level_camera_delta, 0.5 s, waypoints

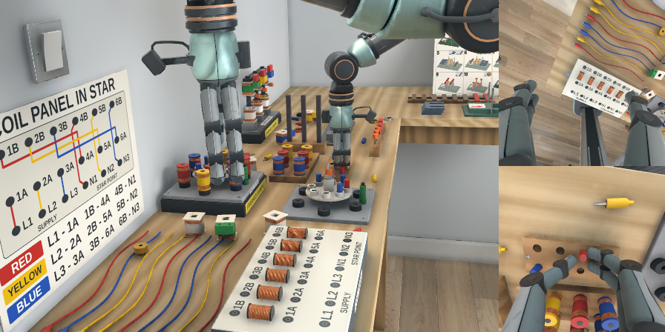R 204 455 1324, 0 100 0, -11 0 -99, 15, tips 0 -17 145, 12 16 147, -12 16 146. L -46 207 664, 0 100 0, -13 0 99, 126, tips 0 75 145, 12 -74 147, -12 -74 147. Base. Camera 1288, -2 32 95, 100 5 0

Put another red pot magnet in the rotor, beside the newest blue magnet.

R500500500500500500488t500505500i500496499m500493500 L500500500 B500500500
